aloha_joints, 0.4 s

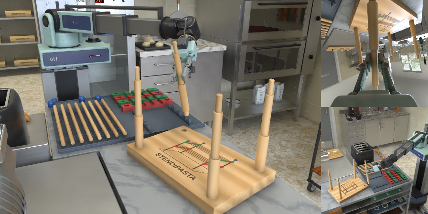R joints -27 90 159 159 -57 -67 -96, 901 244 204, 71 -50 -50, 64 76 14, 16. Torso joints 701. Base. Camera 1680 -160 437, -86 37 -36, 40 92 0
[-0.478, 1.580, 0.159, 0.159, -0.989, -1.168, -1.673, 0.17, 0.701, 0.000, 0.000, 0.000]

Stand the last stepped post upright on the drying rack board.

[-0.492, 1.512, 0.172, 0.172, -1.213, -1.150, -1.661, 0.00, 0.701, 0.000, 0.000, 0.000]
